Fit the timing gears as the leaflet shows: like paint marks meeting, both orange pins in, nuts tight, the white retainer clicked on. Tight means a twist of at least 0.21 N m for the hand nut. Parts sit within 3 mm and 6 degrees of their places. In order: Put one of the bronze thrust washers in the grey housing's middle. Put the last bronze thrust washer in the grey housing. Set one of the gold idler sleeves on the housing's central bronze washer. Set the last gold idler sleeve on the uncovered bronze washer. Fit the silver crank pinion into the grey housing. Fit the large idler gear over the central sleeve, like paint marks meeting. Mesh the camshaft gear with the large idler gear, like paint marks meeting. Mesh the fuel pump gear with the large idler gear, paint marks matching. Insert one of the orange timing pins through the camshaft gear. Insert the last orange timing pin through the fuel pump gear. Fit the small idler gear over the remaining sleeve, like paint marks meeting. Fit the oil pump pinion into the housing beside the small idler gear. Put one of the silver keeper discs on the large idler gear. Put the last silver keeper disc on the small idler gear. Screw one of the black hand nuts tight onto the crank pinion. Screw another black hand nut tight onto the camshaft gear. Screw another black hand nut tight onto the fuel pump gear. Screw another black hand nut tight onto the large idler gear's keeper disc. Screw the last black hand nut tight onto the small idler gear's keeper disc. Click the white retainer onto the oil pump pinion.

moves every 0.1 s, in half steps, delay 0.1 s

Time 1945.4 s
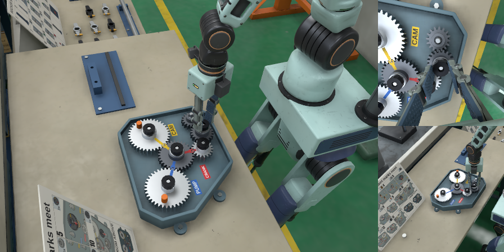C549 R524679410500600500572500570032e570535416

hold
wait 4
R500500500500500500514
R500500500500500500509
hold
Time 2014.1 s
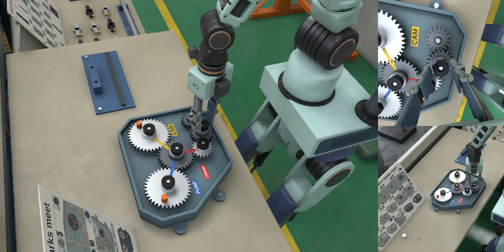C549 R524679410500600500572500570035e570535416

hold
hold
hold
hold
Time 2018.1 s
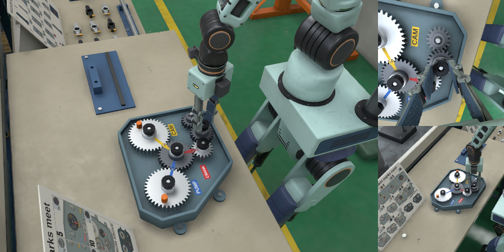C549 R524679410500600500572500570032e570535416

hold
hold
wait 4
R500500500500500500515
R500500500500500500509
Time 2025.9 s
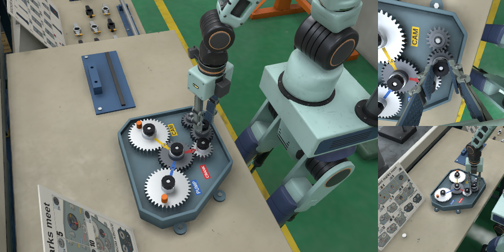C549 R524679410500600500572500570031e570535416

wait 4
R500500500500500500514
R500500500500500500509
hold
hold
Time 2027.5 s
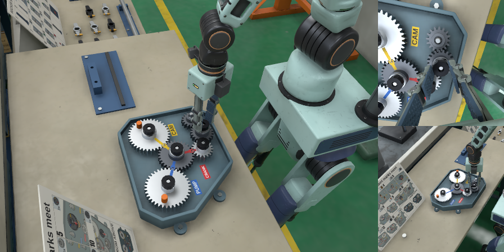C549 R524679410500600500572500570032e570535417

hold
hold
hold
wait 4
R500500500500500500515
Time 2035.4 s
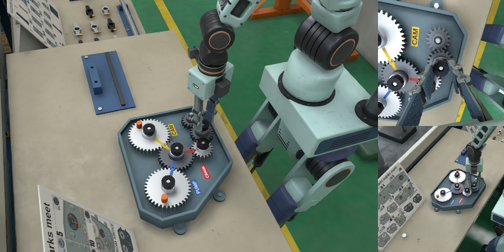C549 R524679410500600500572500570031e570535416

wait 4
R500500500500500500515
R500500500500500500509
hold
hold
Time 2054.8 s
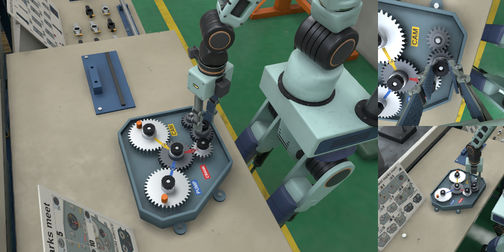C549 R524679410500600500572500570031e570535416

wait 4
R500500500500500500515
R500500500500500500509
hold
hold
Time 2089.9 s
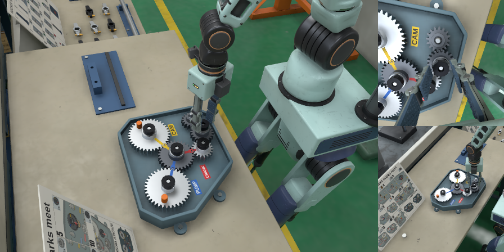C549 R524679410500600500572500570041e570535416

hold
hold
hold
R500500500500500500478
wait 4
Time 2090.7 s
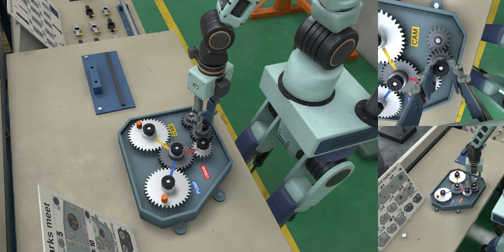C549 R524679410500600500572500570032e570535416

hold
hold
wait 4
R500500500500500500514
R500500500500500500509
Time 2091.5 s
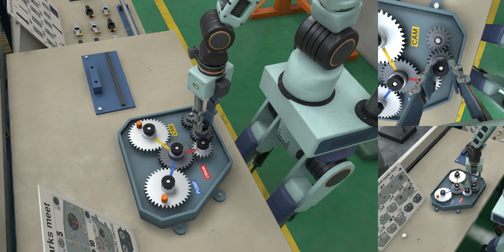C549 R524679410500600500572500570031e570535416

hold
hold
hold
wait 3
R500500500500500500478
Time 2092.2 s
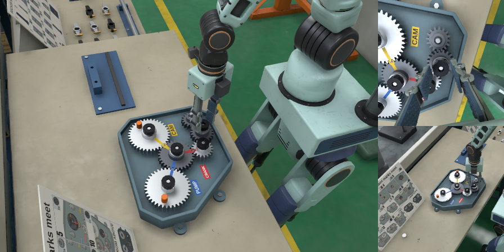C549 R524679410500600500572500570041e570535416

hold
hold
hold
hold
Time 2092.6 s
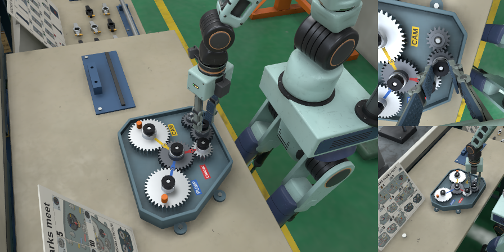C549 R524679410500600500572500570032e570535417

hold
hold
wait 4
R500500500500500500514
R500500500500500500509
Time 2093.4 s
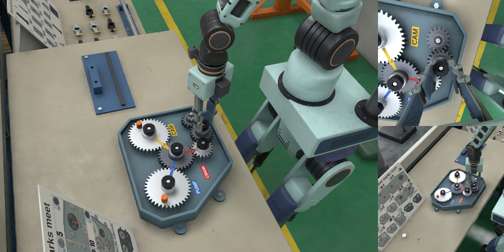C549 R524679410500600500572500570031e570535416

hold
hold
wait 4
R500500500500500500478
hold
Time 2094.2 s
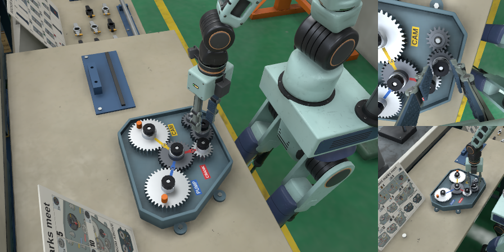C549 R524679410500600500572500570041e570535416

hold
hold
hold
hold
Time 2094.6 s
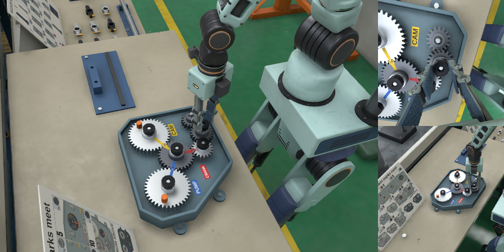C549 R524679410500600500572500570032e570535416

hold
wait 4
R500500500500500500514
R500500500500500500509
hold
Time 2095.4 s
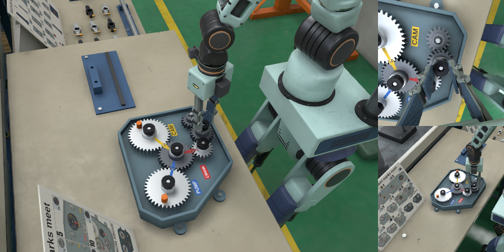C549 R524679410500600500572500570033e570535416

hold
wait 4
R500500500500500500478
hold
hold
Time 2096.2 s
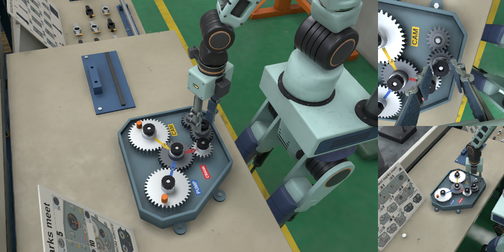C549 R524679410500600500572500570039e570535416

hold
hold
hold
hold
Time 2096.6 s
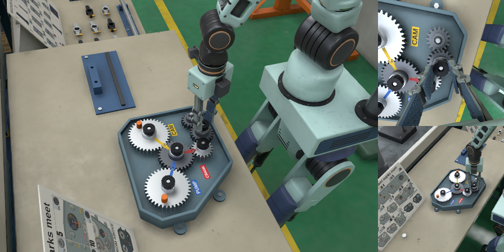C549 R524679410500600500572500570031e570535416

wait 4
R500500500500500500514
R500500500500500500509
hold
hold
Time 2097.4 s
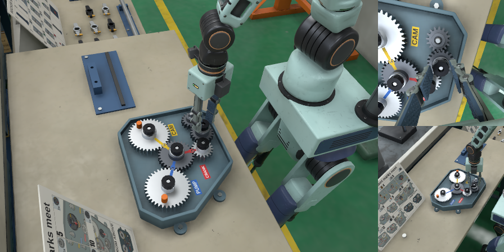C549 R524679410500600500572500570041e570535416

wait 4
R500500500500500500478
hold
hold
hold
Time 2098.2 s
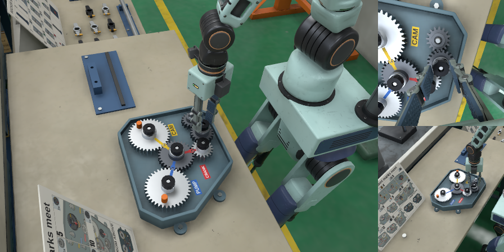C549 R524679410500600500572500570033e570535416

hold
hold
hold
hold
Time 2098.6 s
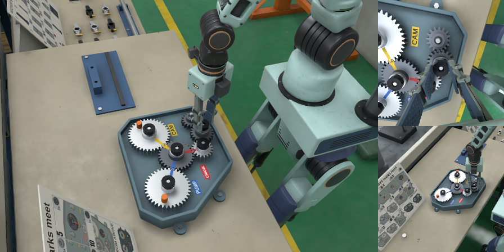C549 R524679410500600500572500570031e570535416

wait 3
R500500500500500500515
R500500500500500500509
hold
hold
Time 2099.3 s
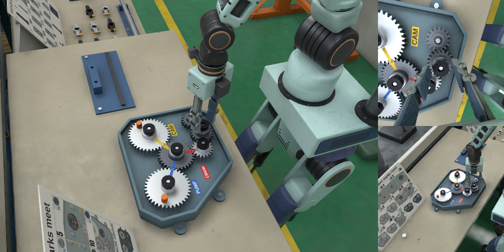C549 R524679410500600500572500570044e570535416

hold
hold
hold
hold
R500500500500500500478
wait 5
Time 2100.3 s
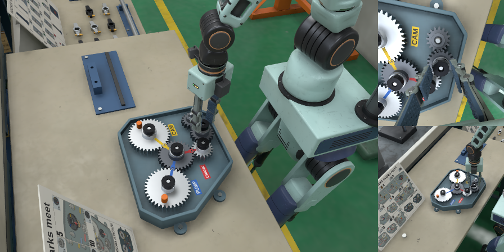C549 R524679410500600500572500570037e570535416

hold
hold
hold
hold
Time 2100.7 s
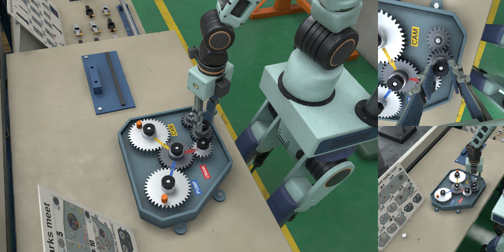C549 R524679410500600500572500570031e570535416

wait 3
R500500500500500500514
R500500500500500500509
hold
hold
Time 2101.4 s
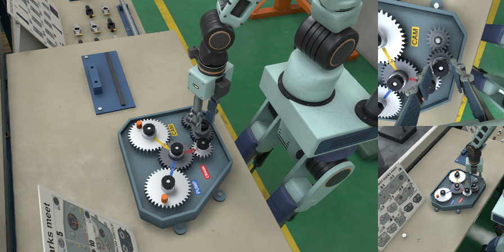C549 R524679410500600500572500570040e570535416

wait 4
R500500500500500500478
hold
hold
hold
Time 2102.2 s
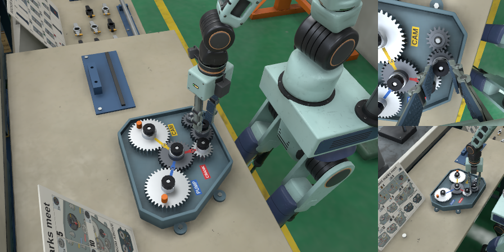C549 R524679410500600500572500570032e570535417

hold
hold
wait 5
R500500500500500500514
R500500500500500500509
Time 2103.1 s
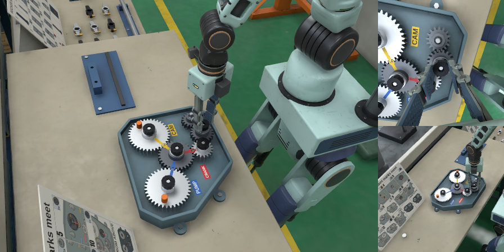C549 R524679410500600500572500570031e570535416

hold
hold
hold
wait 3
R500500500500500500478
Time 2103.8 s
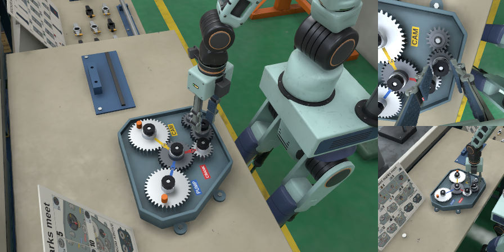C549 R524679410500600500572500570041e570535416

hold
hold
hold
hold
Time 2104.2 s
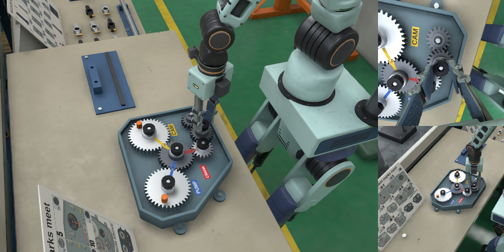C549 R524679410500600500572500570032e570535416

hold
hold
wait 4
R500500500500500500514
R500500500500500500509
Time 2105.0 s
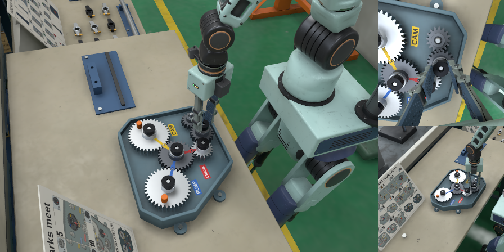C549 R524679410500600500572500570031e570535416

hold
hold
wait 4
R500500500500500500478
hold
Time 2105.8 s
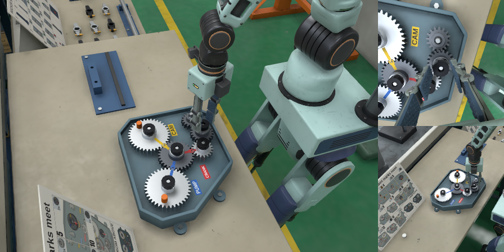C549 R524679410500600500572500570041e570535416

hold
hold
hold
hold
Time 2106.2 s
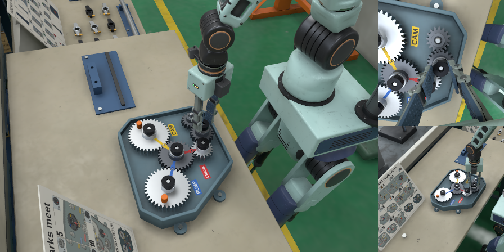C549 R524679410500600500572500570032e570535416

hold
hold
hold
hold
hold
R500500500500500500514
R500500500500500500509
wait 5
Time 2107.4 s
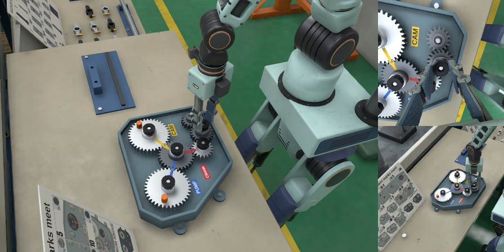C549 R524679410500600500572500570035e570535416

hold
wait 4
R500500500500500500478
hold
hold
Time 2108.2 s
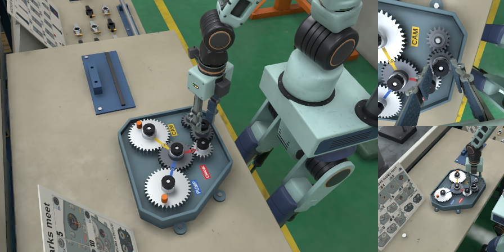C549 R524679410500600500572500570037e570535416

hold
hold
hold
hold
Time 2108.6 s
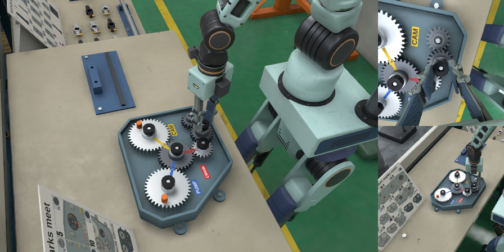C549 R524679410500600500572500570031e570535416

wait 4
R500500500500500500515
R500500500500500500509
hold
hold
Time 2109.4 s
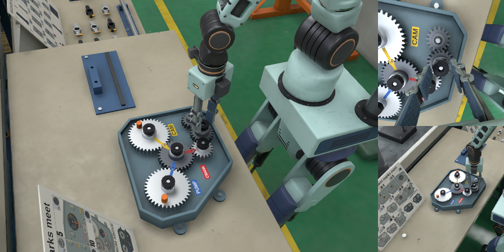C549 R524679410500600500572500570040e570535416

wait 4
R500500500500500500478
hold
hold
hold
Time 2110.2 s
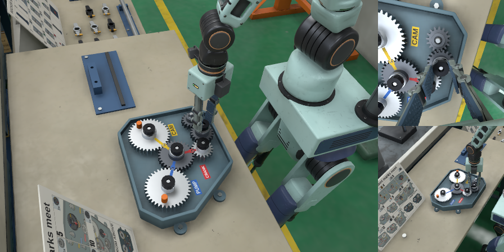C549 R524679410500600500572500570032e570535416

hold
hold
hold
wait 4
R500500500500500500514
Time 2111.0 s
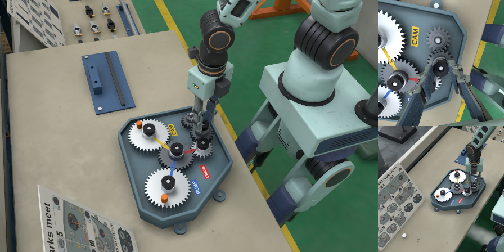C549 R524679410500600500572500570031e570535416

R500500500500500500509
hold
hold
hold
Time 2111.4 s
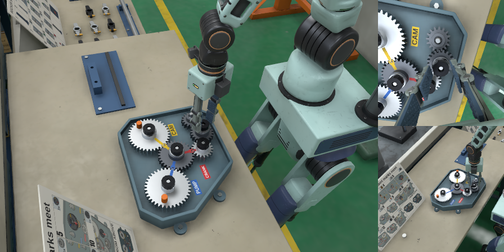C549 R524679410500600500572500570041e570535416

hold
hold
hold
R500500500500500500478
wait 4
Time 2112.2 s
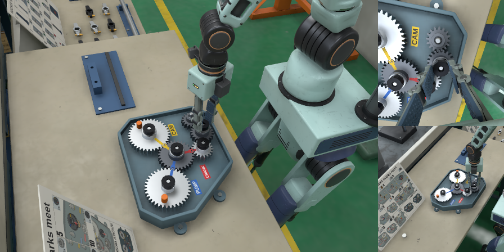C549 R524679410500600500572500570032e570535416

hold
hold
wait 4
R500500500500500500514
R500500500500500500509
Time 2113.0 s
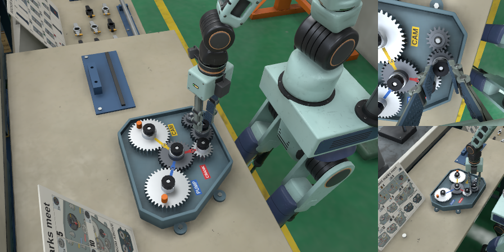C549 R524679410500600500572500570031e570535416

hold
hold
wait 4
R500500500500500500478
hold
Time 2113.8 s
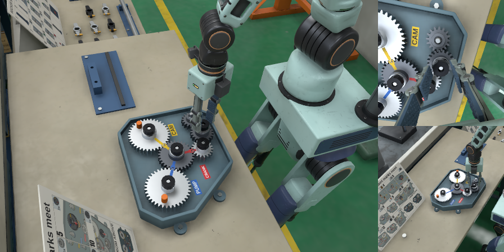C549 R524679410500600500572500570041e570535416

hold
hold
hold
hold
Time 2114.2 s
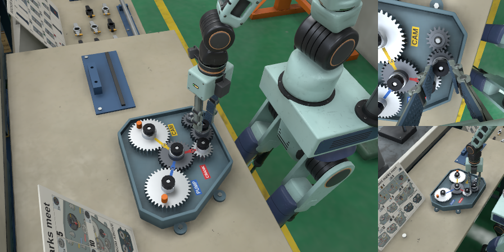C549 R524679410500600500572500570032e570535416

hold
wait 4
R500500500500500500515
R500500500500500500509
hold
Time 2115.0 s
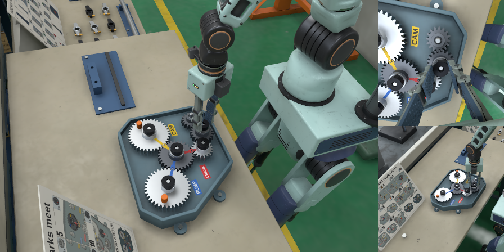C549 R524679410500600500572500570035e570535416

hold
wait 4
R500500500500500500478
hold
hold
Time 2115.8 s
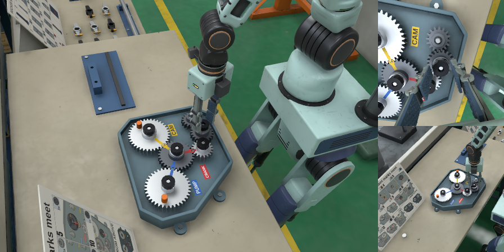C549 R524679410500600500572500570039e570535416

hold
hold
hold
hold
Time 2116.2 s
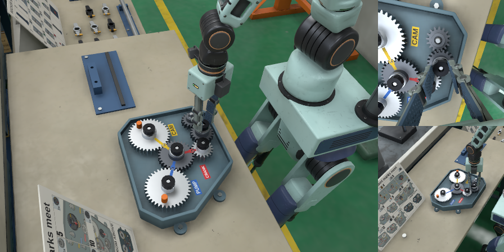C549 R524679410500600500572500570031e570535416

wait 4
R500500500500500500514
R500500500500500500509
hold
hold
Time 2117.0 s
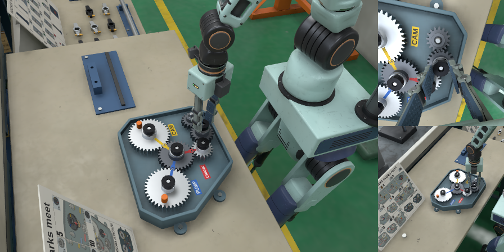C549 R524679410500600500572500570037e570535416

hold
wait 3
R500500500500500500478
hold
hold
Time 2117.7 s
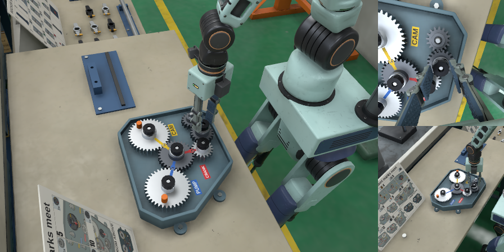C549 R524679410500600500572500570033e570535416

hold
hold
hold
hold
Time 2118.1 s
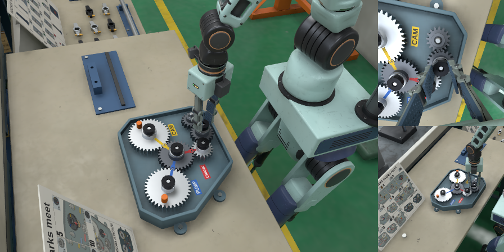C549 R524679410500600500572500570031e570535416

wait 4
R500500500500500500514
R500500500500500500509
hold
hold
hold
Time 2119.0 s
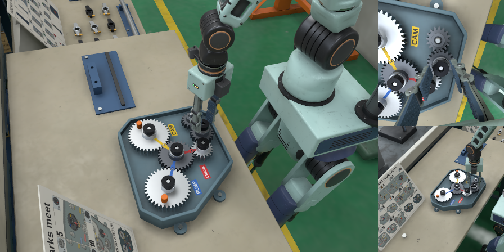C549 R524679410500600500572500570041e570535416

hold
hold
hold
R500500500500500500478
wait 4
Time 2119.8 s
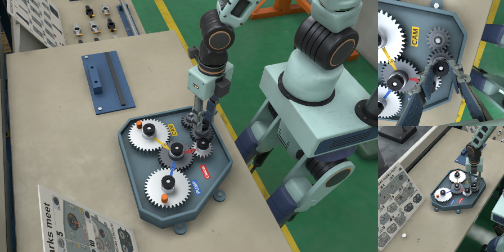C549 R524679410500600500572500570032e570535416

hold
hold
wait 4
R500500500500500500515
R500500500500500500509
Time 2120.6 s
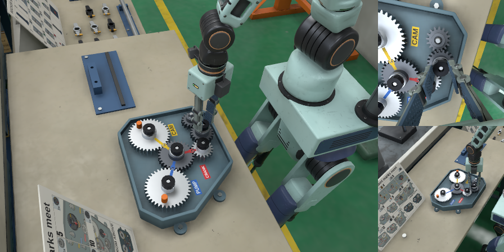C549 R524679410500600500572500570031e570535416

hold
hold
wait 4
R500500500500500500478
hold
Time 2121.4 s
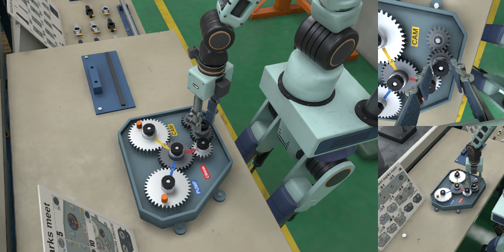C549 R524679410500600500572500570041e570535416

hold
hold
hold
hold
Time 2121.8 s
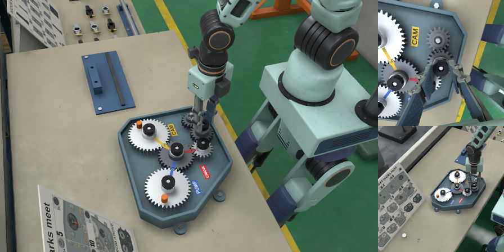C549 R524679410500600500572500570032e570535416

hold
hold
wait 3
R500500500500500500514
R500500500500500500509
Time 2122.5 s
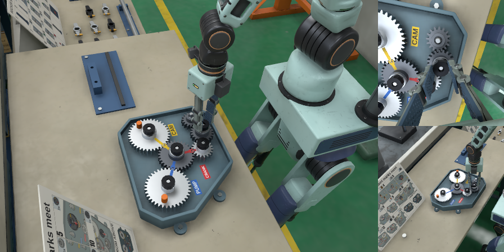C549 R524679410500600500572500570032e570535416

hold
hold
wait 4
R500500500500500500478
hold
